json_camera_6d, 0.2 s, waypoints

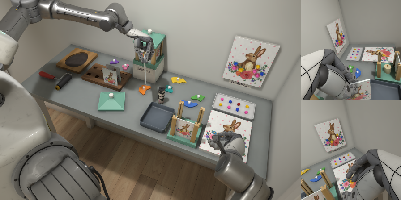R 237 140 836, -34 0 94, 90 -29 33, 30, tips 15 27 134, 25 74 135, 6 74 135, -11 74 131. L -23 -181 1056, 9 91 40, -98 16 -14, 0, tips 17 -40 135, 26 -54 135, 7 -57 134, -11 -47 60. Base. Camera 892, 3 -71 -71
{"right": {"position": [0.237, 0.140, 0.836], "rotation": [-0.273, -0.957, -0.103, 0.899, -0.291, 0.328], "gripper": 0.030, "thumb": [0.015, 0.027, 0.134], "index": [0.025, 0.074, 0.135], "middle": [0.006, 0.074, 0.135], "ring": [-0.011, 0.074, 0.131]}, "left": {"position": [-0.023, -0.181, 1.056], "rotation": [0.195, 0.381, -0.904, -0.977, 0.156, -0.145], "gripper": 0.000, "thumb": [0.017, -0.040, 0.135], "index": [0.026, -0.054, 0.135], "middle": [0.007, -0.057, 0.134], "ring": [-0.011, -0.047, 0.060]}, "base": [0.000, 0.000, 0.000]}

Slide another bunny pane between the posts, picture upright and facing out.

{"right": {"position": [0.237, 0.140, 0.836], "rotation": [-0.273, -0.956, -0.104, 0.898, -0.292, 0.328], "gripper": 0.030, "thumb": [0.014, 0.027, 0.134], "index": [0.025, 0.073, 0.135], "middle": [0.006, 0.074, 0.135], "ring": [-0.011, 0.074, 0.131]}, "left": {"position": [0.012, -0.152, 1.027], "rotation": [0.068, 0.393, -0.917, -0.997, 0.066, -0.046], "gripper": 0.000, "thumb": [0.018, -0.054, 0.130], "index": [0.025, -0.052, 0.134], "middle": [0.006, -0.053, 0.133], "ring": [-0.011, -0.047, 0.060]}, "base": [0.000, 0.000, 0.000]}
